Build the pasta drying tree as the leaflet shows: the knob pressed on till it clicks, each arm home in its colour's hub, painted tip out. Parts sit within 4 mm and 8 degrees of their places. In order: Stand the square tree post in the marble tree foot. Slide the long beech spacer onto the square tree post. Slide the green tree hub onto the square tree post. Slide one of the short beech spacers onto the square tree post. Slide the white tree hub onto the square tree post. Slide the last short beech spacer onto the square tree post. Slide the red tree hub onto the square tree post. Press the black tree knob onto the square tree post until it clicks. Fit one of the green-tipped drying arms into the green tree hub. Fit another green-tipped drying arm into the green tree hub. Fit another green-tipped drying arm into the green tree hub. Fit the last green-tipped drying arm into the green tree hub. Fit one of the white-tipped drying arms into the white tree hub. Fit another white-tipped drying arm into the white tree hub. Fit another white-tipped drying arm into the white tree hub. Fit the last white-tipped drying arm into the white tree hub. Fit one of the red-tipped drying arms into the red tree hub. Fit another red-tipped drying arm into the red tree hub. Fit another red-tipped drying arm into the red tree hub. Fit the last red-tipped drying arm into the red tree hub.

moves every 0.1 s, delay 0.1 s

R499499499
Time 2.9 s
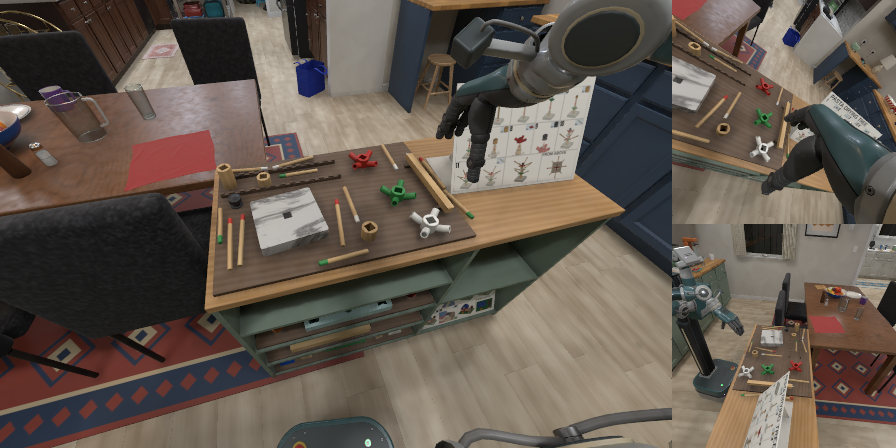C548 R549558341500600500493500600096t515488623i521606624m504606625r487607622l472604602e606505255 E495549

Re506509503
Re511521509
R499500499e515529513
R499500499e514531514
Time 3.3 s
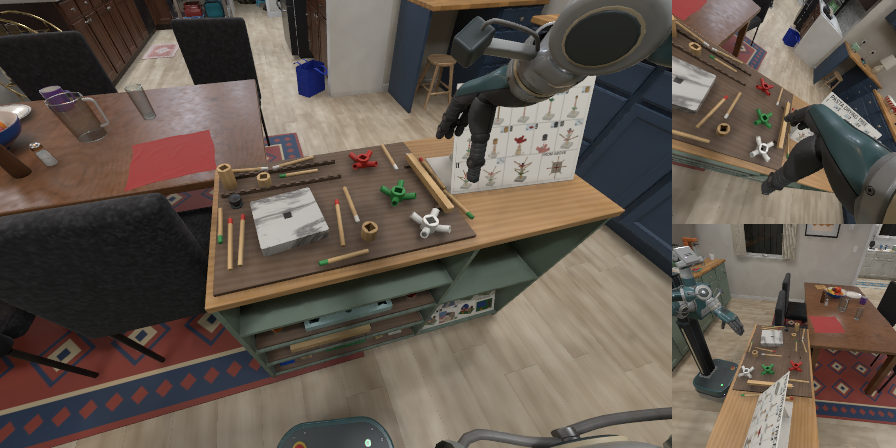C548 R549558341500600499493501600096t515488623i521606624m504606625r487607622l472604602e608508256 E495549

Re511528513
Re509526512
Re508525511
Re506523511
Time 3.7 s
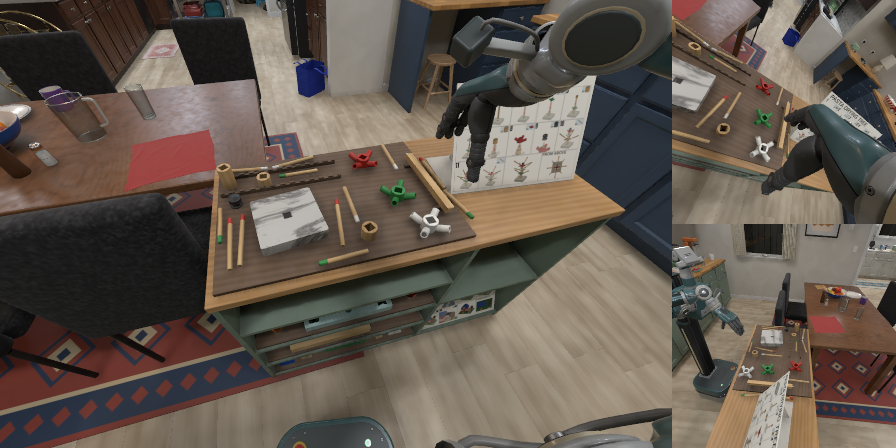C548 R549558340500600499493500600096t515488623i521606624m504606625r487607622l472604602e612519262 E495549

Re505522510
R498499499e504519509
Re503520510
Re503519509
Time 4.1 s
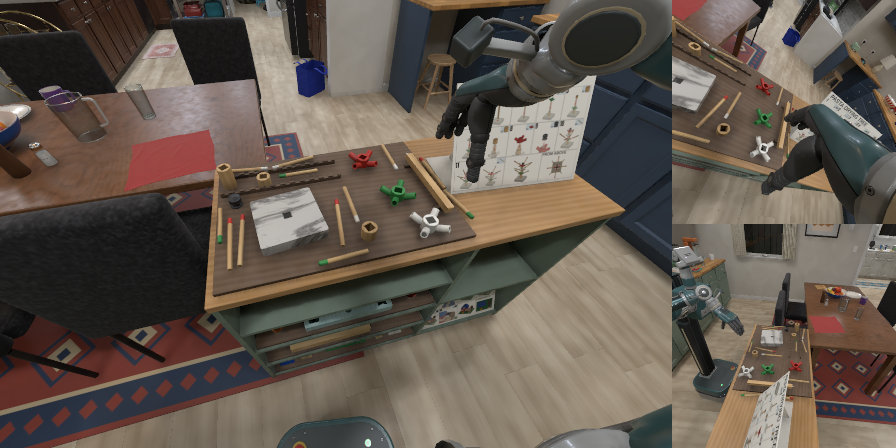C548 R549558340500600499493501600096t515488623i521606624m504606625r487607622l472604602e614527266 E495549

Re502519509
hold
hold
hold
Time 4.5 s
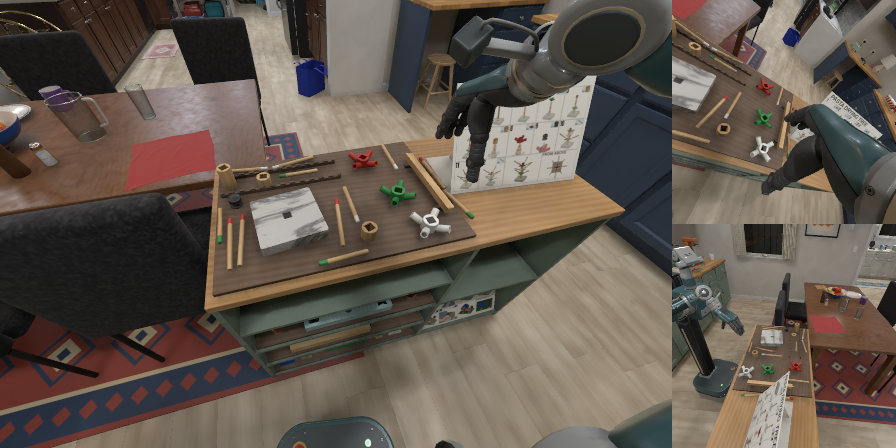C548 R549558340500600499493501600096t515488623i521606624m504606625r487607622l472604602e615533270 E495549

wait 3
R499495499e501499499
R499488499e501492500
R499480499e501484499
R498474498e501480499
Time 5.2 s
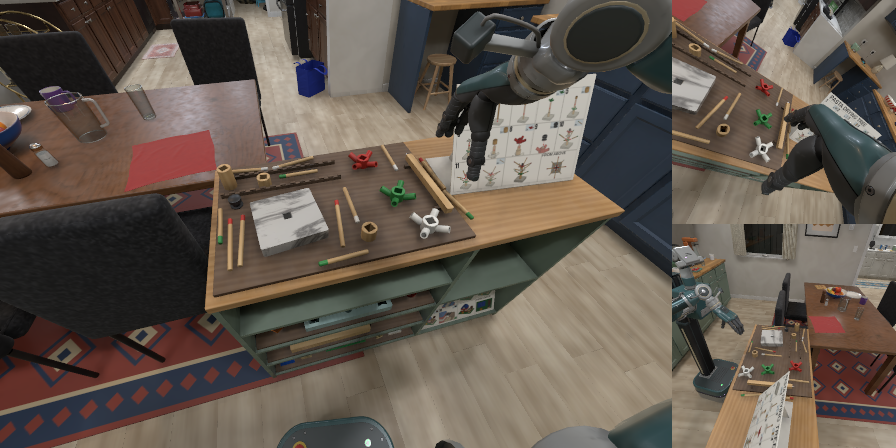C548 R549557340500600499493501600096t515488623i521606624m504606625r487607622l472604602e615533270 E495549

R498475498e501481499
R499477499e501481499
R500481499500500500500e502482498
R499479499e502480498
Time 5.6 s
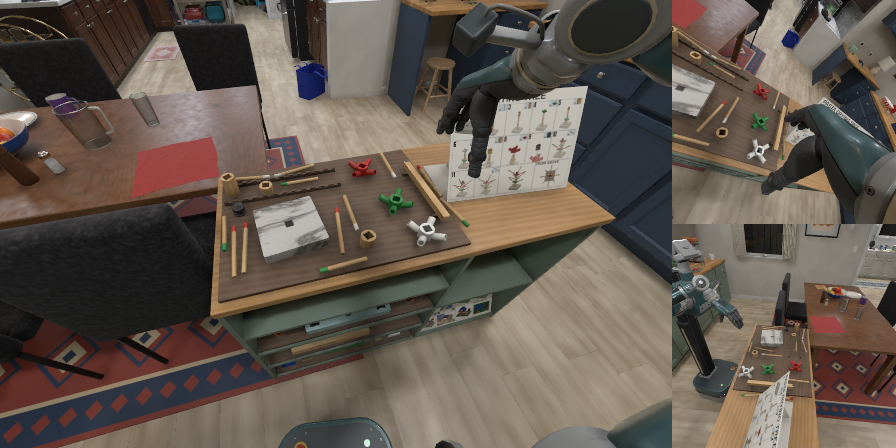C548 R549555340500600499493501600096t515488623i521606624m504606625r487607622l472604602e614532270 E495549

R499478499e501479498
R498479499e501480498
R499480498e501482499
R499478498e501481499
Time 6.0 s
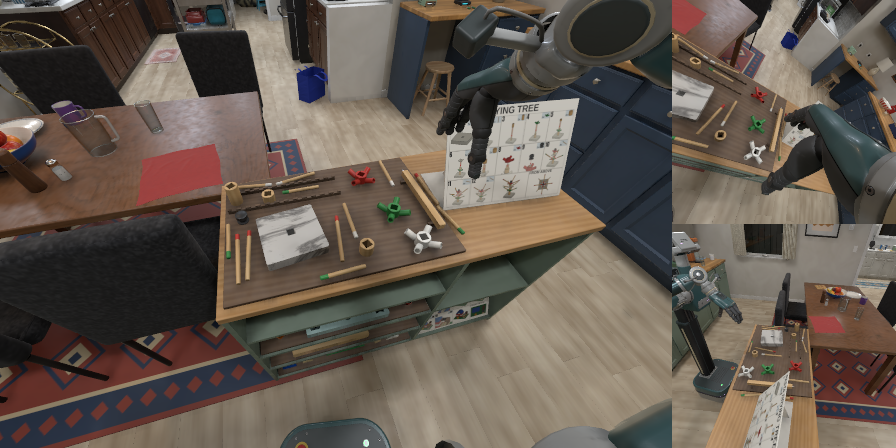C548 R549556341500600500493500600096t515488623i521606624m504606625r487607622l472604602e614532270 E495549

R499478499e501480498
R499480499e501482499
R499481499e502482499
R499483499e502482498
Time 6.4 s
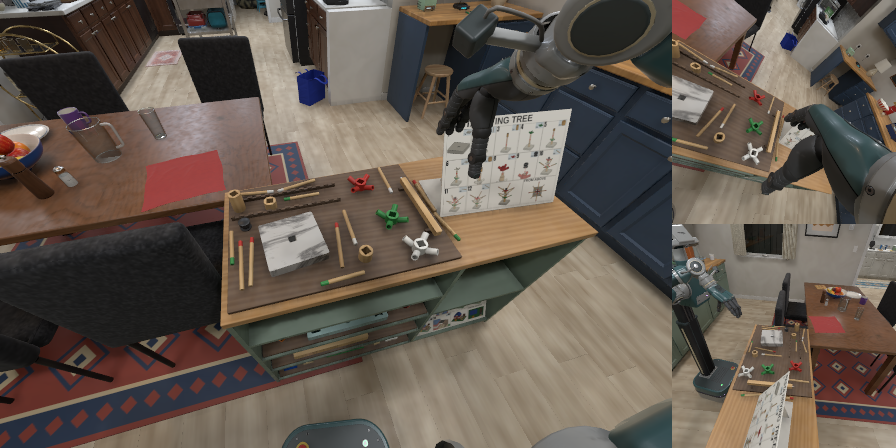C548 R549556340500600499493500600096t515488623i521606624m504606625r487607622l472604602e614532270 E495549

R498490498e502488498
R498496498
hold
hold
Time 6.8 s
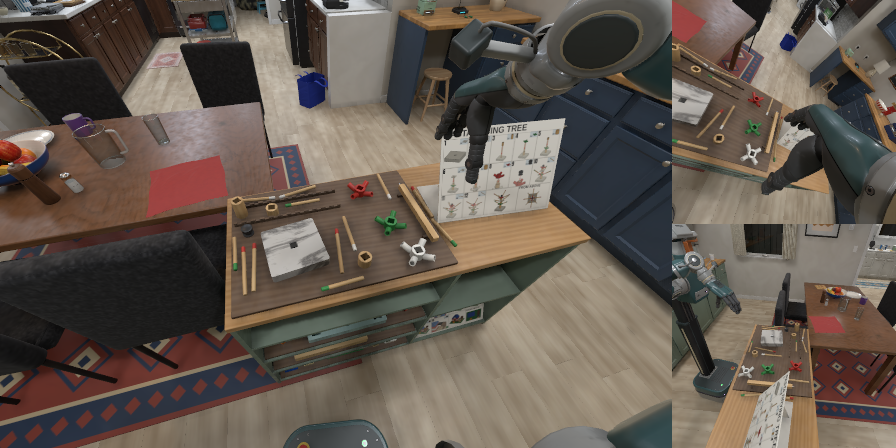C548 R549558340500600500493500600096t515488623i521606624m504606625r487607622l472604602e615534270 E495549

hold
hold
B501504503
B506515511
R498499499 B511530522
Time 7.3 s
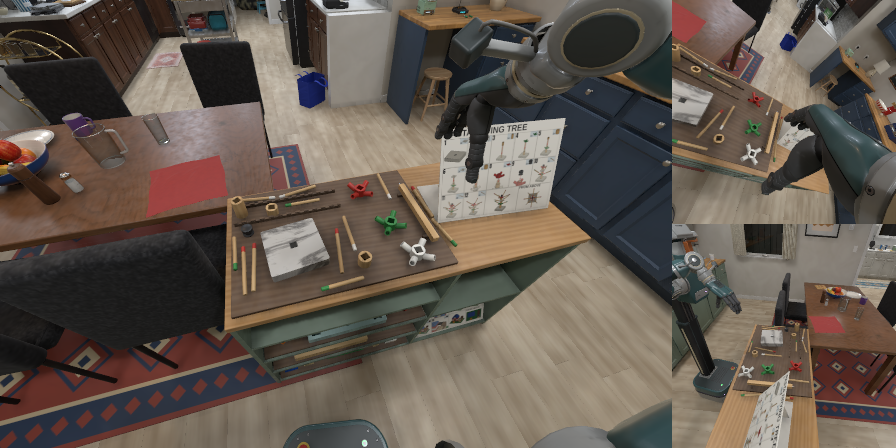C548 R549558340500600500493500600096t515488623i521606624m504606625r487607622l472604602e614533270 E495549

B516545533
B519553539
B520555541
B518550536
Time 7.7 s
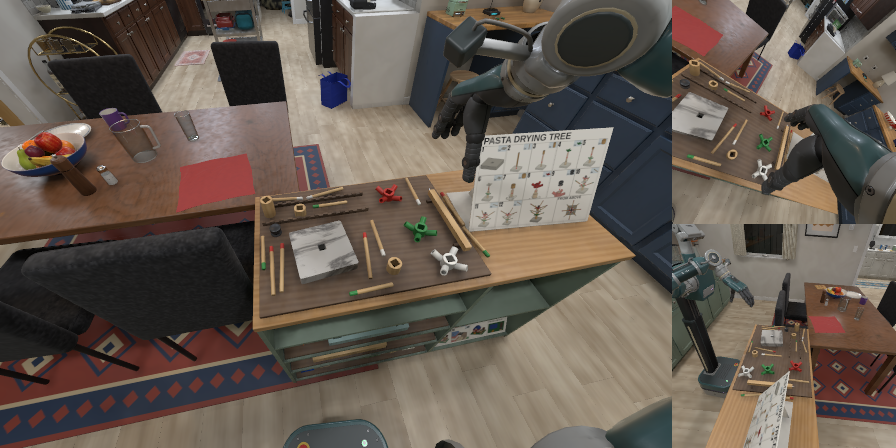C548 R548558341500600500493500600096t515488623i521606624m504606625r487607622l472604602e613533271 E495549

B513538528
B507522516
hold
hold
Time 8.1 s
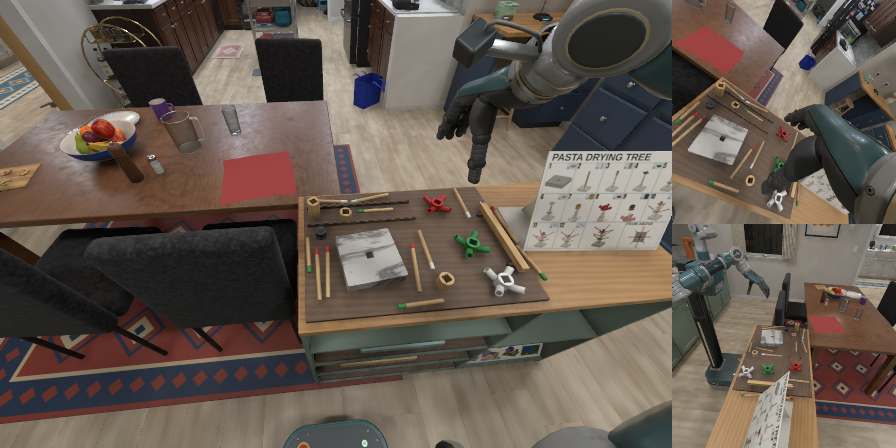C548 R550558340500600499493501600096t515488623i521606624m504606625r487607622l472604602e617534268 E495549

hold
hold
hold
hold
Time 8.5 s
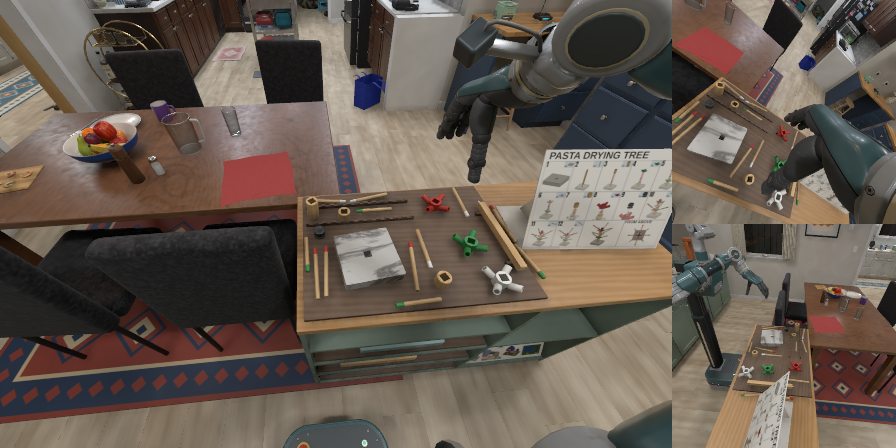C548 R549558340499600500493500600096t515488623i521606624m504606625r487607622l472604602e614534270 E495549

hold
hold
hold
hold
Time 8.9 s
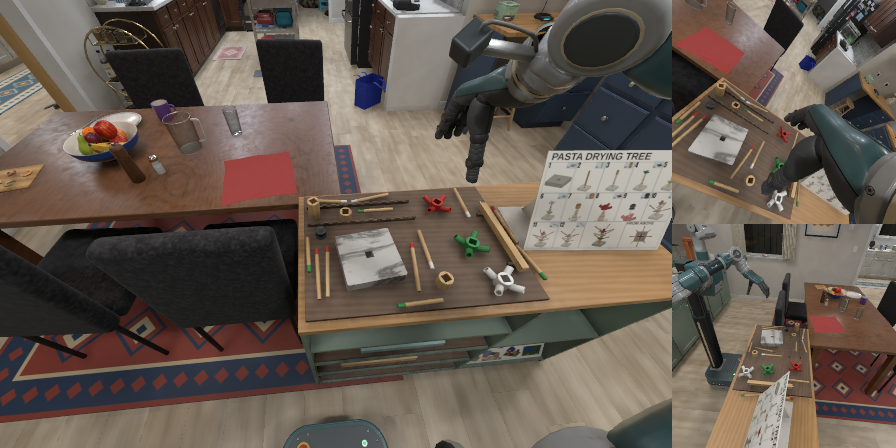C548 R549558340500600500493500600096t515488623i521606624m504606625r487607622l472604602e615533270 E495549

E501500
E508501
E519503
E524504
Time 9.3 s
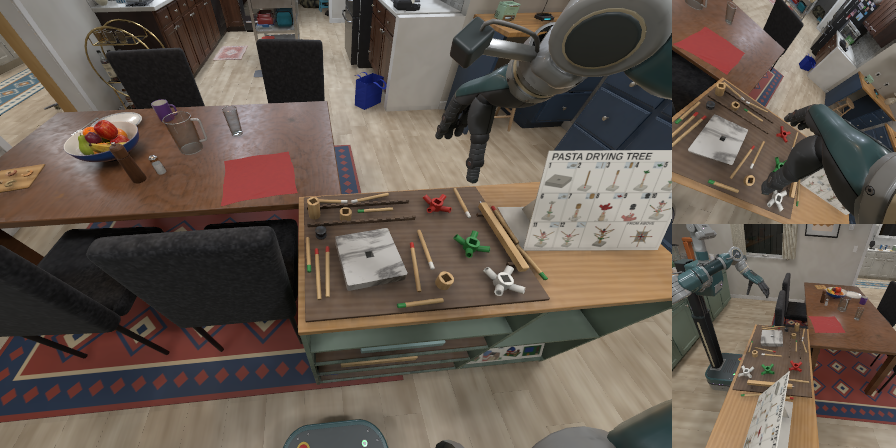C548 R550558340500600500494500600096t515488623i521606624m504606625r487607622l472604602e615533269 E495549

hold
hold
hold
hold
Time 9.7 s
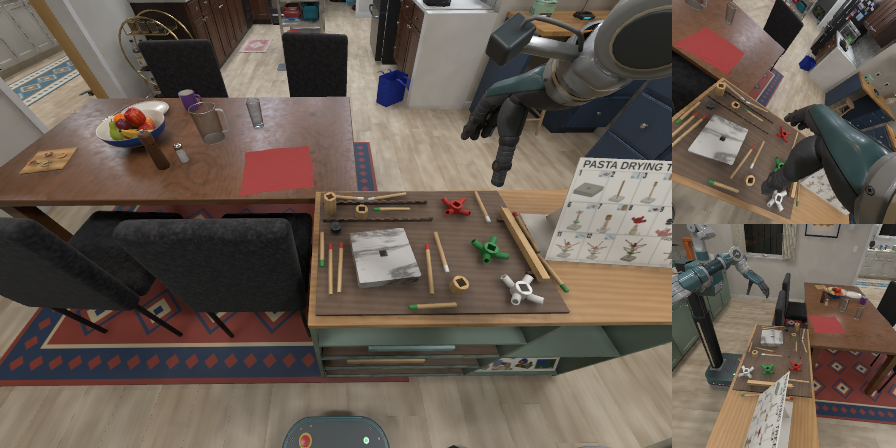C549 R558558336500600500502500600096t515488623i521606624m504606625r487607622l472604602e617533260 E500550

hold
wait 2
R516512502510496505500t500504501i500496501m500496500r500496500l500497502e514523468
R533525504520492511500t500510501i500490501m500490500r500490500l500493504e522549439
R542532504527490514500t500511501i500488501m500488500r500488500l500491504
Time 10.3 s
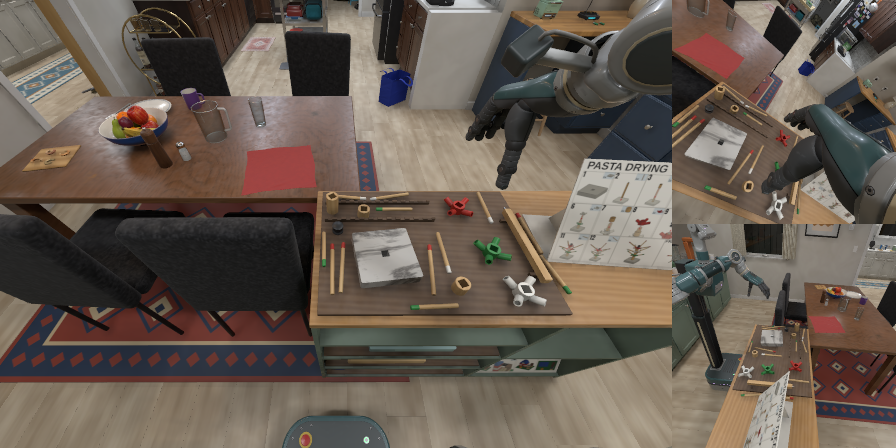C549 R563561337496600507499493600096t515490624i521603625m504604625r488604622l472603603e620535256 E500550

R537531504530491514500t500513500i500488500m500488500r500488500l501491504
R530530505533493512500t500512500i500489500m500488500r500488500l501492503e497565434
R527529505535496511500t500512500i500489500m500488500r500488500l500491502e488564441
R526526505536501509500t500514500i500489500m500488500r500488500l500488502e482562451
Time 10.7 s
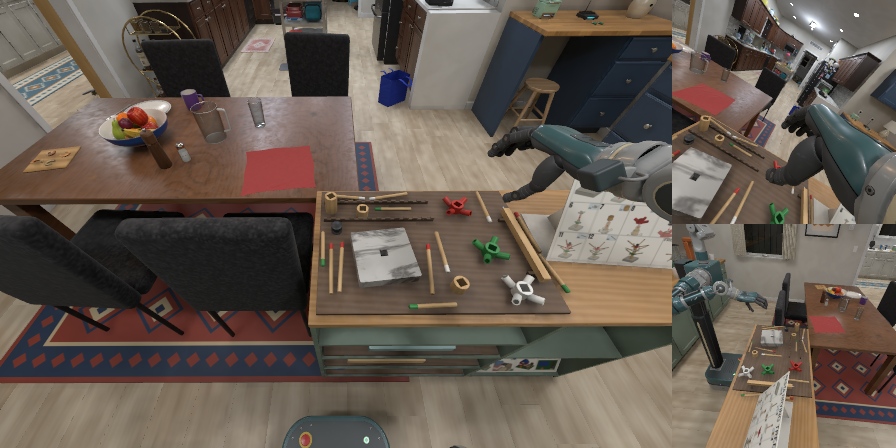C549 R575573341476586545492452587067t515506624i521587626m504589625r488589622l473592608e623561229 E500550

R526526504535506507500t500506500i500494500r500493500e476563462
R524526503535510506500t500510500i500496500m500498500r500495500l500495500
R522526503535512506500t500499500i500498500m500498500r500498500l500499500
R520527503533515507500t500503500i500496500m500496500r500496500l500497500
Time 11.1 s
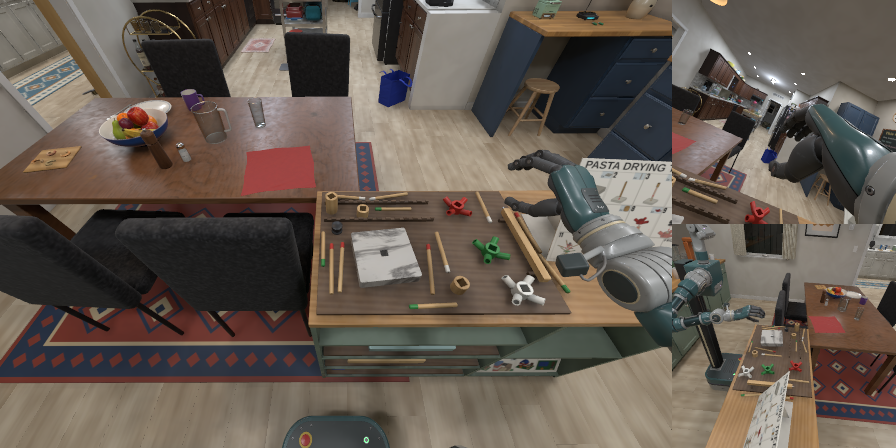C549 R585582344476552582504416554048t515517624i521579626m504580625r488579622l473581609e613588214 E500550

R519527504531518507500t501511498i500492499m500495499l500497500
R518527505528522508500t500501500i500498500m500498500r500498500l500499500
R517526506525524509500t500508499i500495500m500497500l500499500
R516525506523527510500t499495501i500502501m500500501e423548535
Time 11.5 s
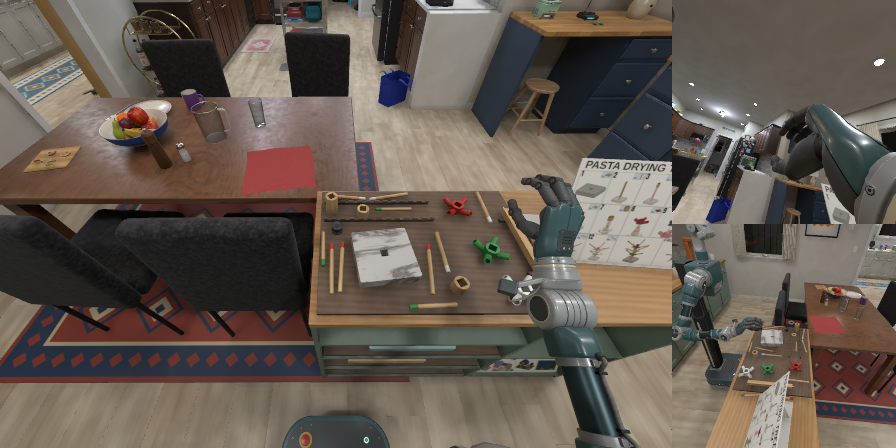C549 R594591347497512599521403512038t515522624i521574625m504576625r488576622l472579609e587621216 E500550

R516524507520528512500i500501500e424536543
R516523507516530515500m500501500e421526549
R517521507511531517500t500498500e420515554
R516520507507531520500i500501500e428504556
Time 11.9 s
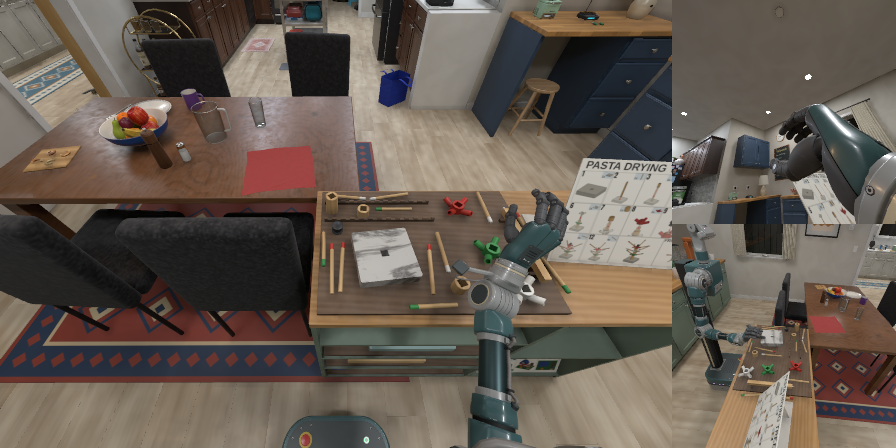C549 R602599350536489593535410476041t515519625i521575625m504575626r488576622l472578609e556637232 E500550

R516519508504529522500e445495554
R517518508500528524500e459490550
R519518508495526526500e468486548
R520517508491522528500e475483547
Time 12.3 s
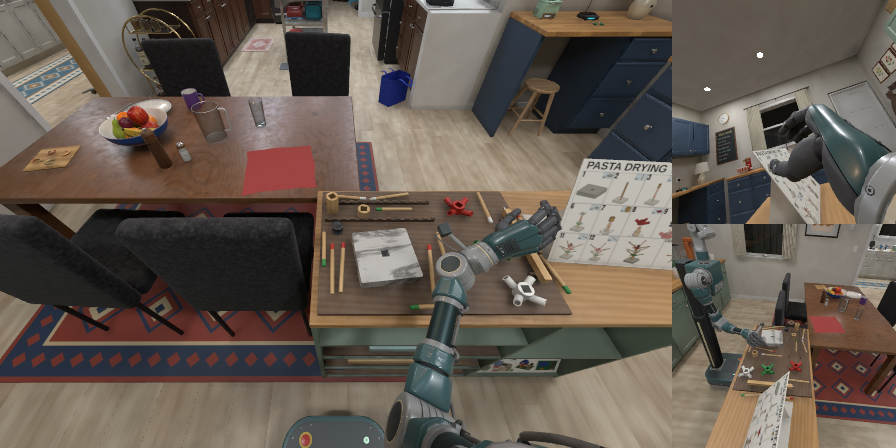C549 R610607353570503571547424456042t515518624i521575626m504576625r488576622l472578609e533636253 E500550

R520516508488518530500e484481545
R521516508486515531500e495481544
R522517509484512531500e506481543
R523517510481507531500e519482538
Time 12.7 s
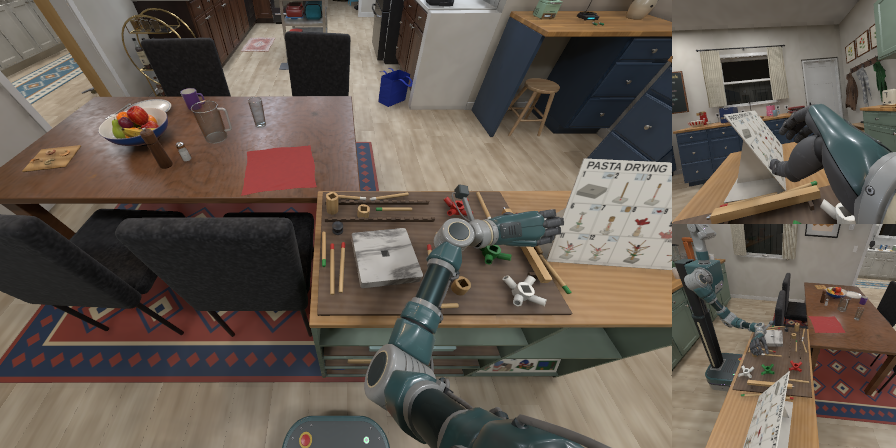C549 R619616357575543550565439454042t515518624i521575626m504576625r488576622l472578609e526629270 E500550

R525517510480502531500e532483534
R526518510479498531500e543482530
R527521510479495531500e550479529
R528522511479491529500e549474528
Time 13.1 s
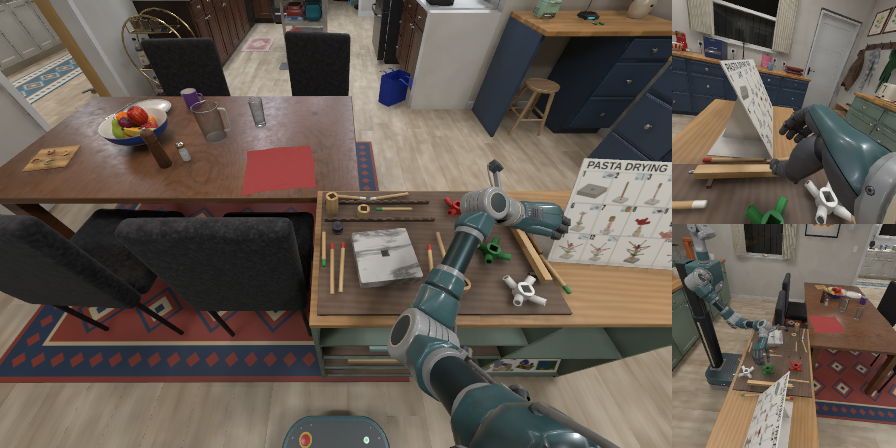C549 R628625360550581530585460466042t515518624i521575626m504576625r488576622l472578609e537622284 E500550

R529525512480487527500
R530529512481485525500
R529532512482486523500
R521534508487490517500
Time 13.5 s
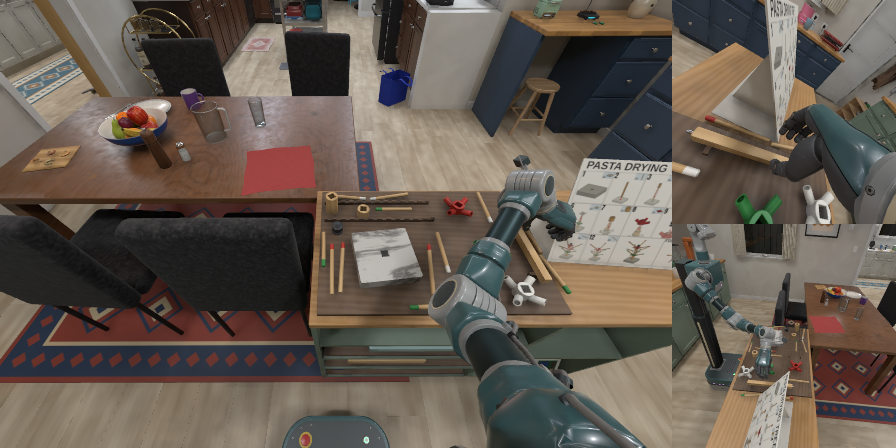C549 R639637364513599510599488490042t515518624i521575626m504576625r488576622l472578609e556611295 E500550

R511531503493494510500
R502521500497497504500
hold
hold
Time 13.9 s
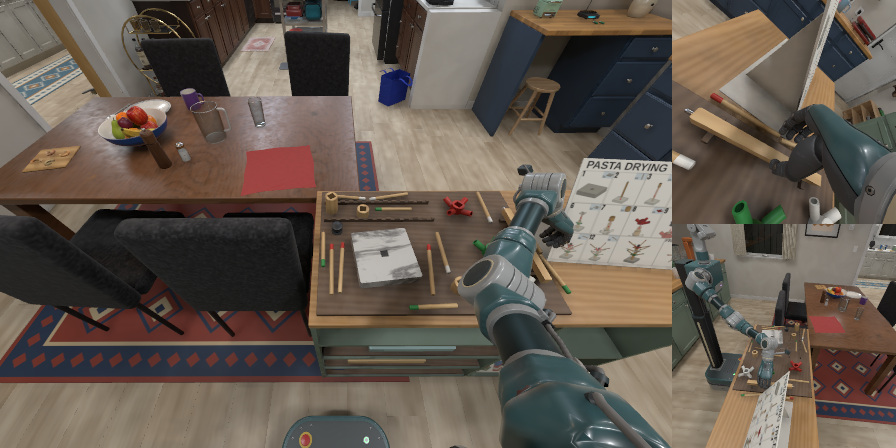C549 R643648366499600500600501498042t515518624i521575626m504576625r488576622l472578609e567601299 E500550

hold
R499499498
hold
hold
R495507504501499499500
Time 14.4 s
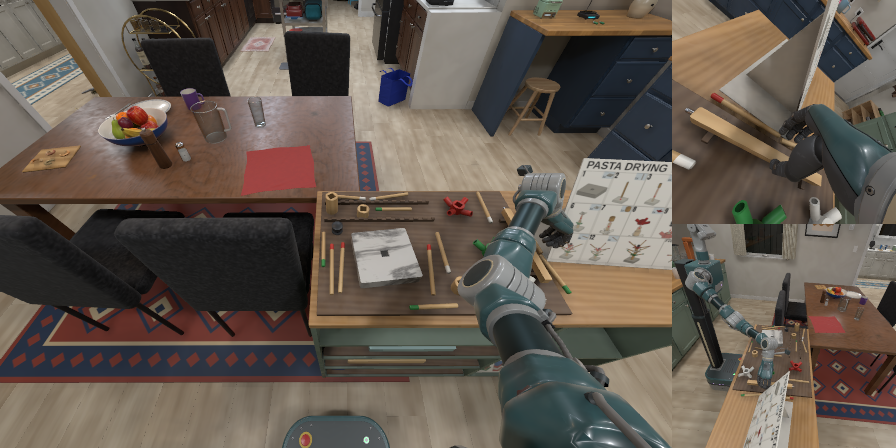C549 R643648366499600500600501498042t515518624i521575626m504576625r488576622l472578609e567601299 E500550

R492516508501498499500
R492520508
R496516504501499500500
R499508500
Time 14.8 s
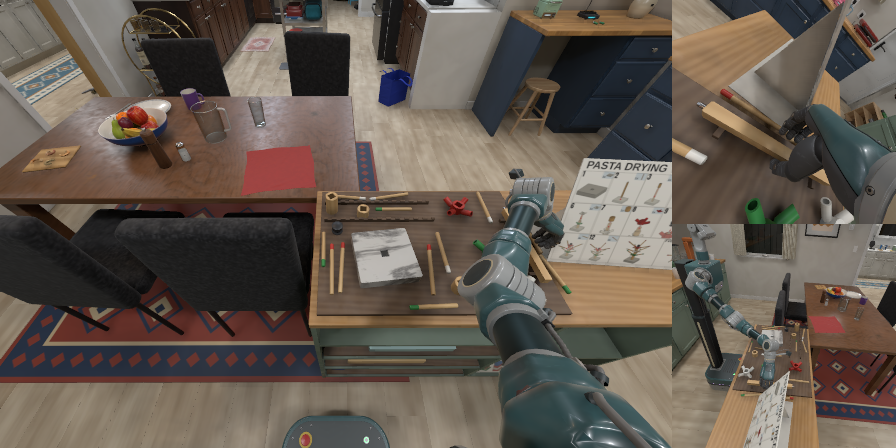C549 R641653369500600501600500500042t515518624i521575626m504576625r488576622l472578609e567600299 E500550

R499502498
hold
hold
hold
hold
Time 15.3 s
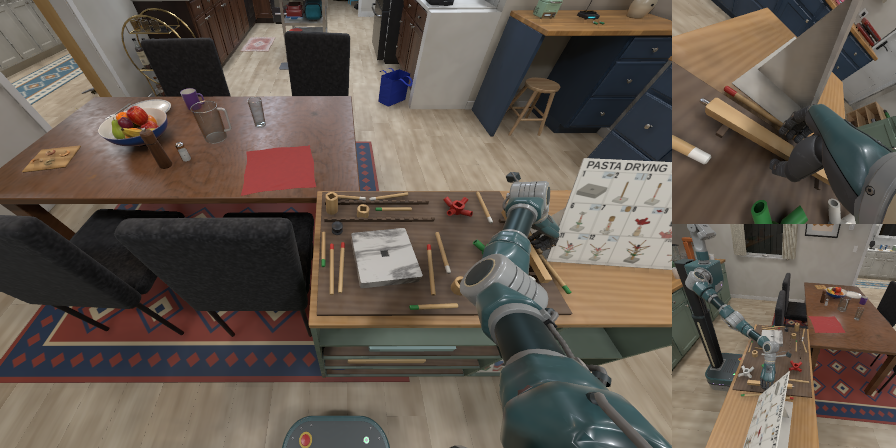C549 R641656369500600501600500500042t515518624i521575626m504576625r488576622l472578609e568600299 E500550

R498498498
R498498497
R498498497
hold
hold
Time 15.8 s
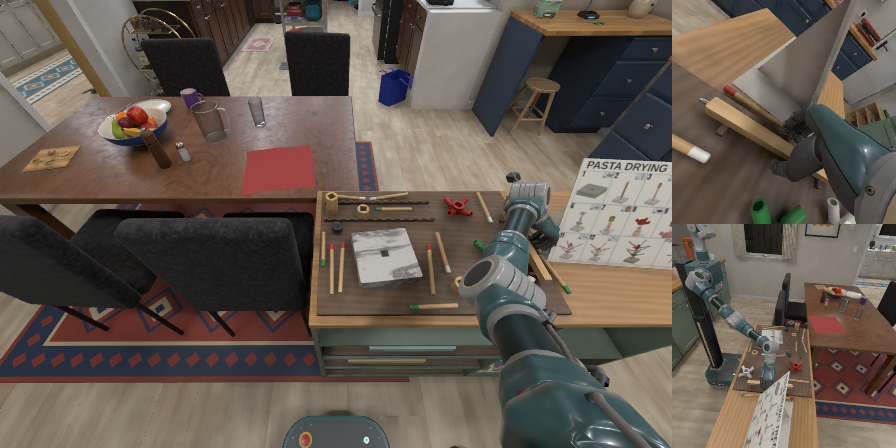C549 R641655369500600501600500501042t515518624i521575626m504576625r488576622l472578609e567601299 E500550

Rt500502500i500498500m500498500r500498500
Rt500505500i500495500m500495500r500495500l500496500
Ri500495500m500495500r500495500
Rt500505500i500495500m500495500r500495500l500496500
Rt500504500i500495500m500495500r500495500l500496500
Rt500504500i500495500m500495500r500495500l500495500
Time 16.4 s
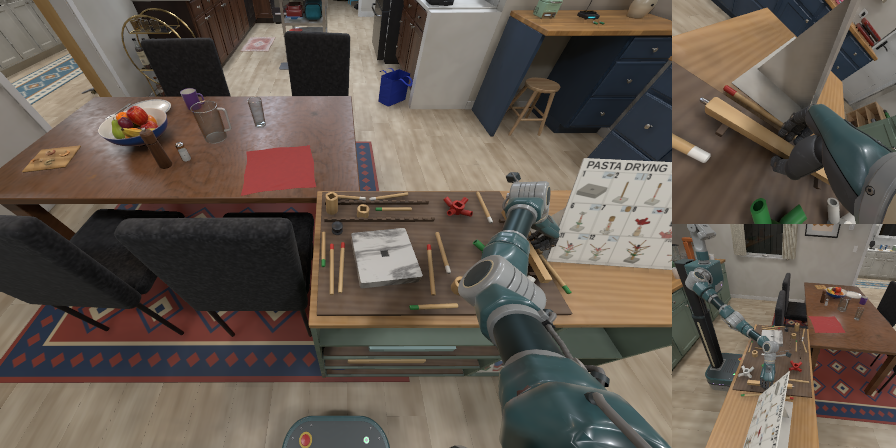C549 R641655369500600501600500501032t515523624i521570626m504570625r488571622l472574609e567601299 E500550

Rt500504500i500494500m500495500r500495500l500495500
Rt500504500i500494500m500495500r500495500l500495500
Rt500505500i500494500m500495500r500495500l500495500
Rt500505500i500494500m500495500r500495500l500494500
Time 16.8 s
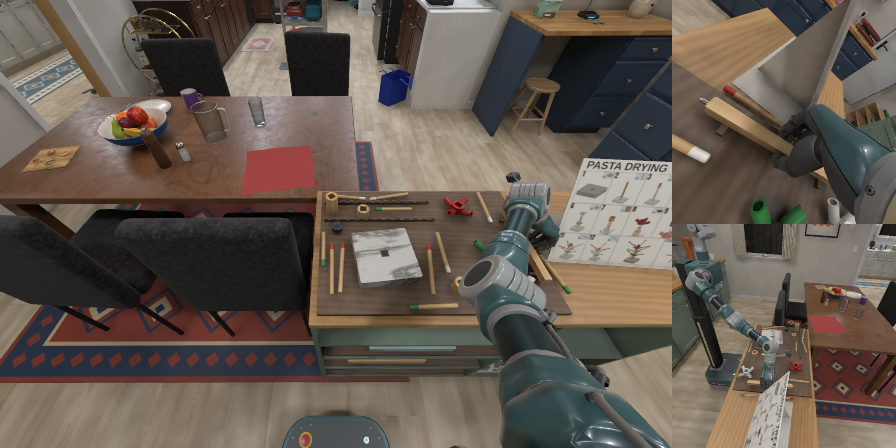C549 R641655369500600501600500500021t515528625i521563626m504564625r488565622l472568609e567601299 E500550

Rt500500499i500499500m500495500r500495500l500494500
Rt500504499i500497499m500499499r500494500l500492500
Rt501511497i500495498m500499499r500498499
Rt502519495i500492497m500498498r500498499
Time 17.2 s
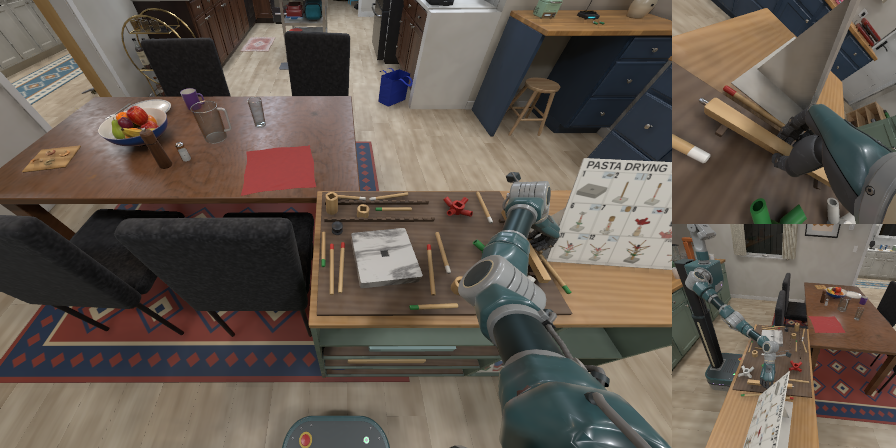C549 R641655369500600501600500501018t515528625i521560626m504560626r488559622l472561610e567601299 E500550

Rt502520494i499491497m500497499r500497499
Rm500496498r500498499
Ri499489497r500497499
hold
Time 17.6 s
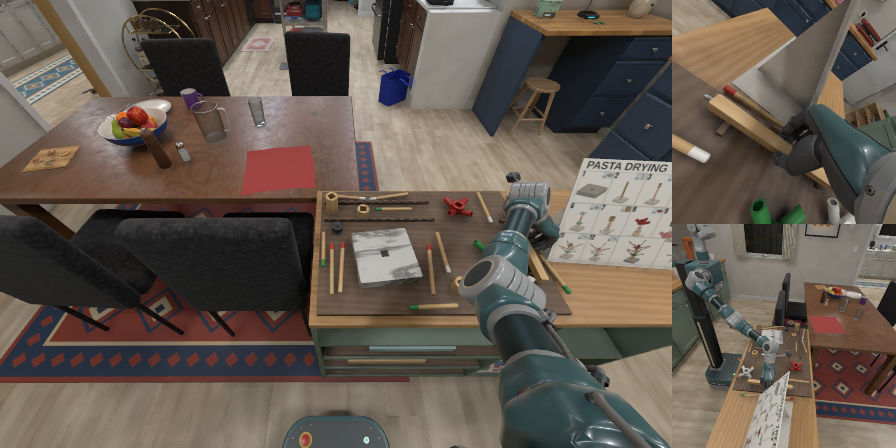C549 R641655369500600501600500501015t516531624i521561626m504561625r487559622l472557610e567601299 E500550

Rt500517495
hold
R498493498
R498481498
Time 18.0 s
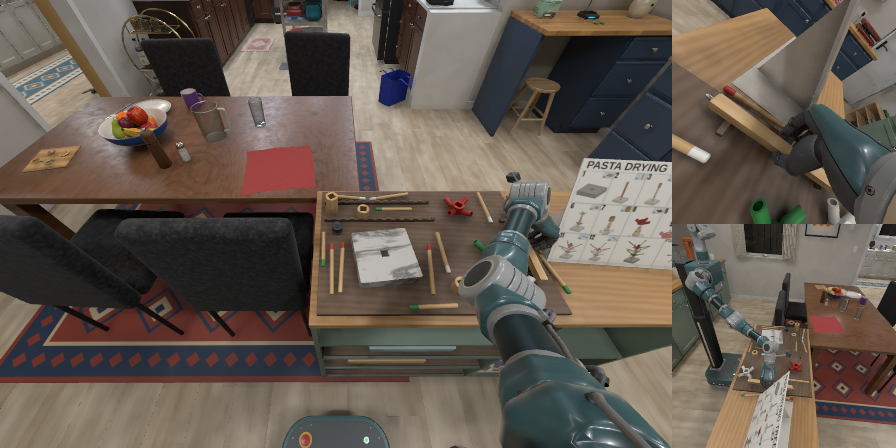C549 R641655369500600501600500500015t516530624i521561626m504560625r487559622l472557609e567601299 E500550

R496469497502500498500
R489463493506500494500
R482464488510501490500
R476465484515501487500e464538476
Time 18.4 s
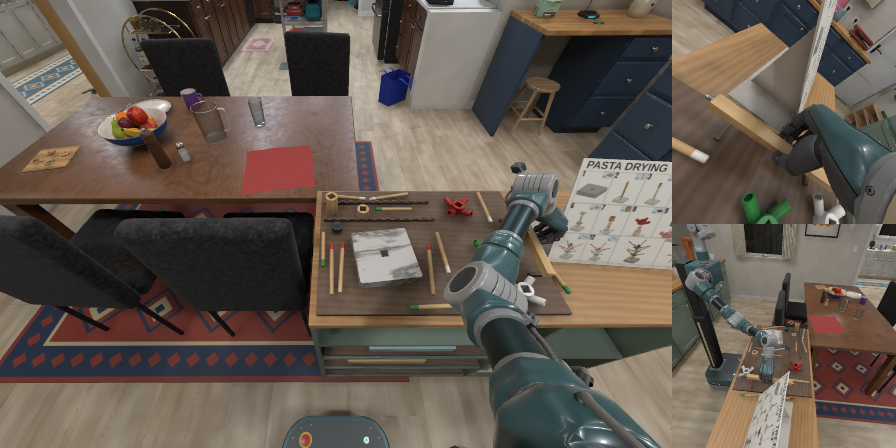C549 R638644367505600507600495500015t516530624i521561626m504560625r487559622l472557610e562605298 E500550

R471466480519500484500e461541466
R468467477523499482500e468546452
R466469475526498481500e483546437
R467472476528495481500e501543424
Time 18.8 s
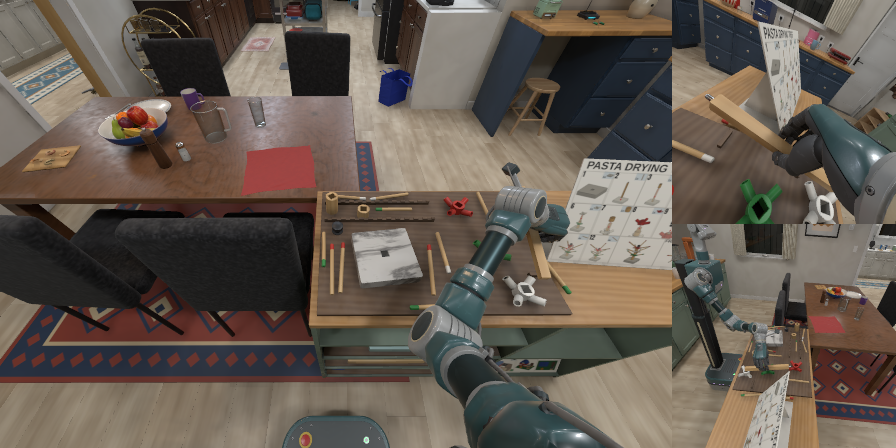C549 R628630361526591533596474495015t516530624i521561626m504560625r487559622l472557609e547621285 E500550

R468475477529490483500e515534418
R469476479529485485500t499517494m500497499r501497499e528523415
R470478480528481488500e538511416
R472478481526478490500e544499420
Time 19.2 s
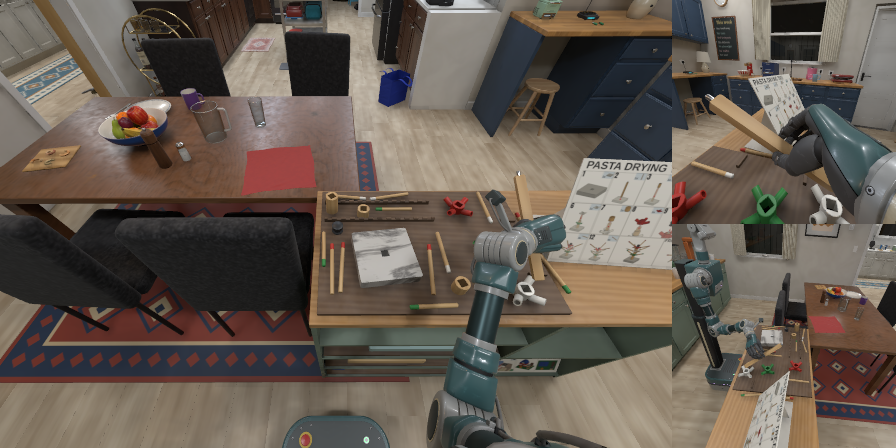C549 R616619353536563569589455495015t515530624i521560626m504560625r487559622l472557610e550636253 E500550

R473479482524475493500e538493429
R473480483522472496500
R473481484520470499500
R473481486517468500500
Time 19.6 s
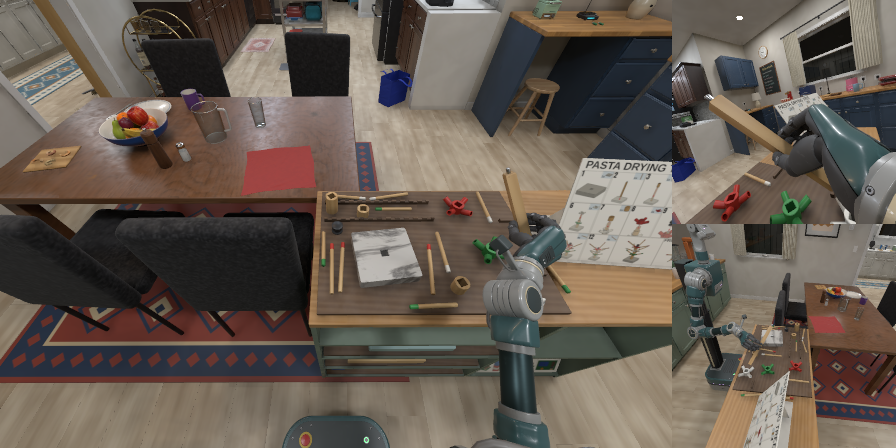C549 R604610347512534593585447509015t515530624i521560626m504560625r488559622l472557610e563634225 E500550

R471484489514467502500e534478466
R470487493510466504500e540475476
R468491497505465506500
R466493501502465508500e539477499
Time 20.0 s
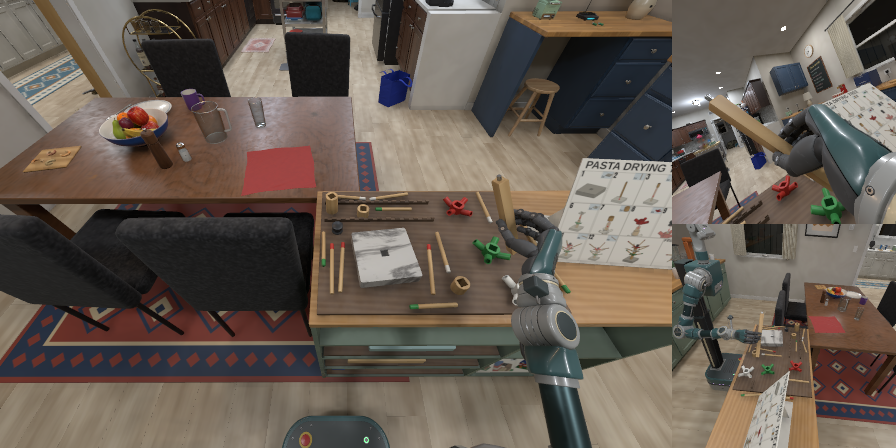C549 R591604343467517593576447537015t515530624i521560626m504560625r488559622l472557610e575626211 E500550

R464497505499466509500e535481510
R463501508495467509500e532483519
R463504511493467509500e529485528
R462506513491467510500
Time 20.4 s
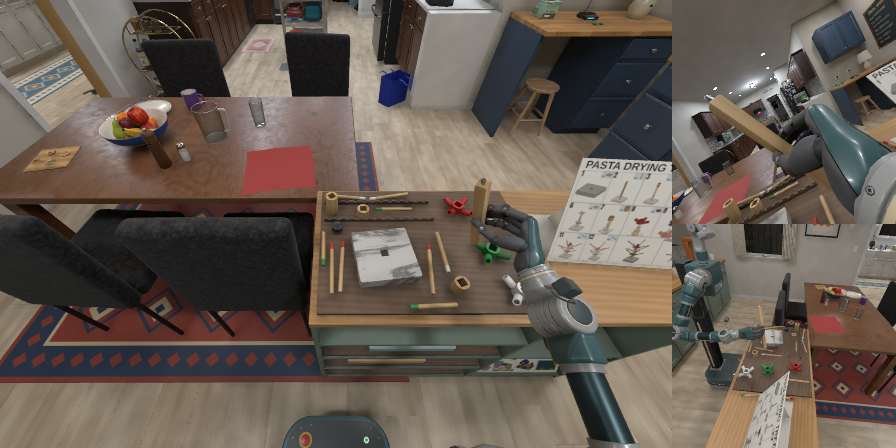C549 R575603344427513567557457570015t515530624i521560626m504560625r488559622l472557610e589618213 E500550

R460509515489469510500
R458509516487470510500e517491546
R456511516485472509500e511493549
R453511517484473508500
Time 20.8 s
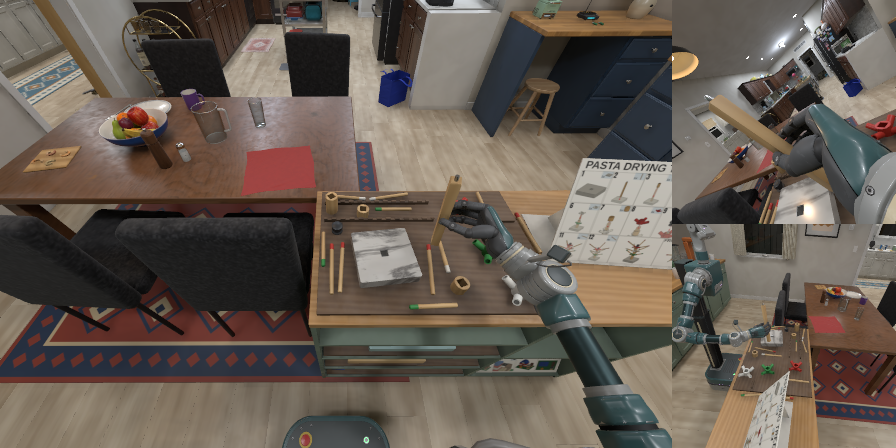C549 R558607349404507528525476594015t515530624i521560626m504560625r488559622l472557610e599613228 E500550

R451513517484476507500
R455516515486480506500
R466522510490486504500
R480521505494492502500
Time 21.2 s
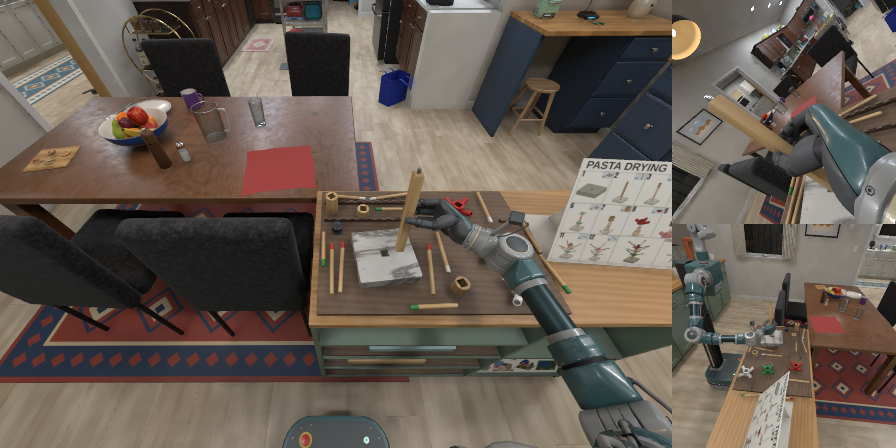C549 R540613354400500495495497600015t515530624i521560626m504560625r488559622l472557610e599612248 E500550

R491513501t498517495i500488496
hold
hold
hold
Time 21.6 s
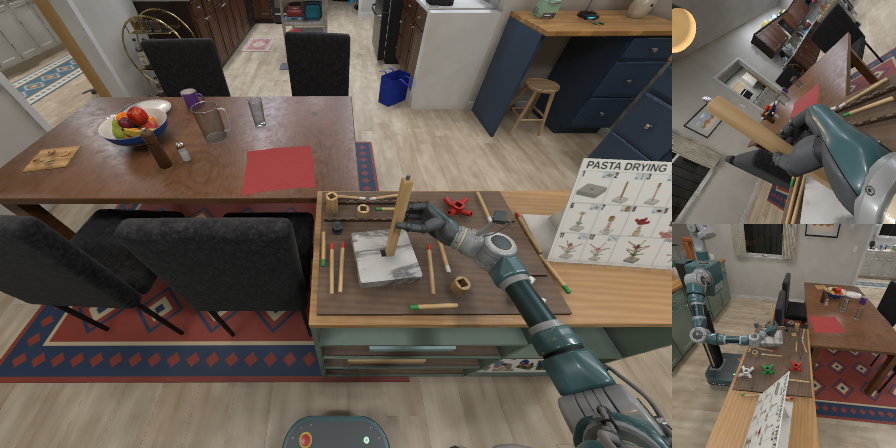C549 R537618355401499490490500600015t514530624i521560626m504560625r488559622l472557610e595614253 E500550

Rt500518495i499490496m501498500l500499499
hold
R499500499
hold
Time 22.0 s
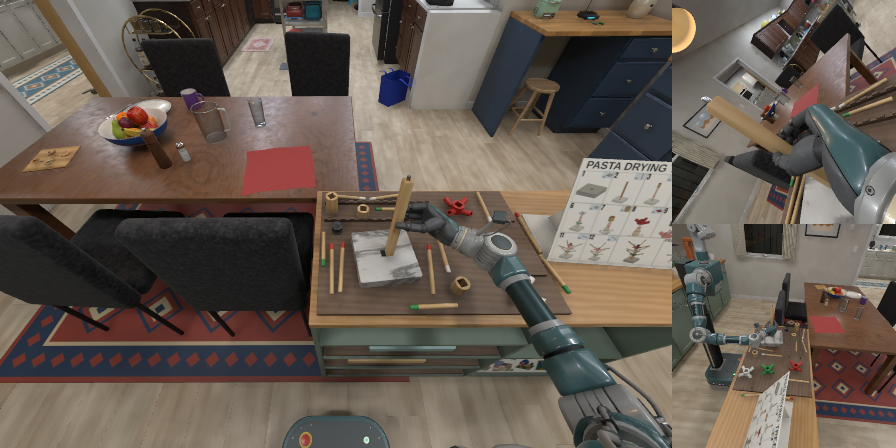C549 R537618355400499490490500600015t514530624i521560626m505561626r488559622l472556609e595614253 E500550

hold
hold
R495501502502498500500
R491502504503497500500
R491501503
